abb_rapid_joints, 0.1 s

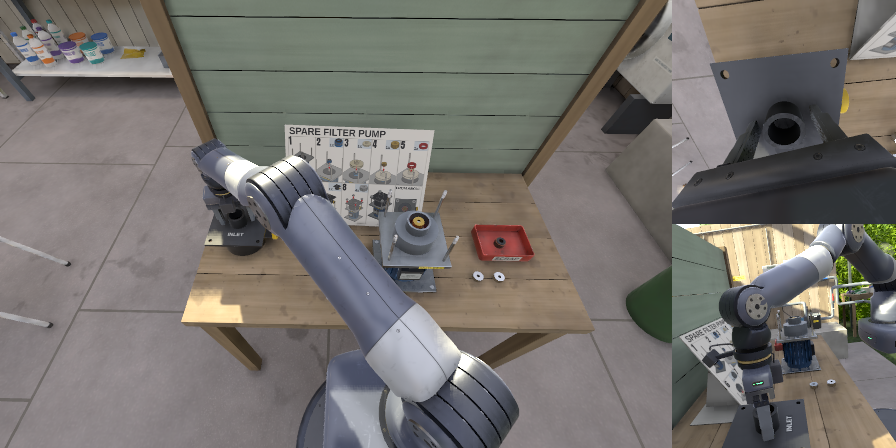R joints -44 75 33 0 72 32, 527 459 104, -1 0 -100, 21 -98 0, 72. Torso joints 503. Base. Camera 14 158 799, 59 2 -81, 4 -100 0
MoveAbsJ [-44.4,75.1,32.9,0.4,72.2,32.0], vmax, fine, tool0;
g_MoveTo 72.4;
Set_torso [503.4];
Set_base [0.0,0.0,0.0];

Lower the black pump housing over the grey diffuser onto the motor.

MoveAbsJ [-44.4,75.2,32.8,0.4,72.3,32.0], vmax, fine, tool0;
g_MoveTo 64.4;
